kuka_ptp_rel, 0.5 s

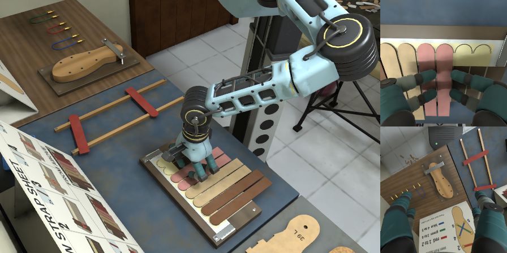R joints 111 16 -93 77 109 -97 -28, 489 -27 1149, 0 0 -100, 0 100 0, 112, tips 19 -66 131, 19 66 131, -19 66 131, -19 -66 131. L joints 67 101 -103 119 75 -57 138, 289 438 839, -1 -1 -100, 44 -90 0, 21, tips 19 18 109, 19 -19 109, -19 -19 109, -19 18 109. Torso joints 740. Base. Camera 475 974 1590, -21 -66 -72, -97 24 6

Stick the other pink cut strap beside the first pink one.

R: PTP_REL {A1 0.03, A2 0.11, A3 0.02, A4 0.19, A5 0.01, A6 0.01, A7 0.08}
L: PTP_REL {A1 -0.52, A2 -3.74, A3 0.47, A4 -7.51, A5 4.46, A6 -0.32, A7 -5.15}
L: GRIP(20.0)
L: SET_index({index_x 0.0, index_y 1.1, index_z 0.4})
L: SET_middle({middle_x 0.0, middle_y 1.1, middle_z 0.4})
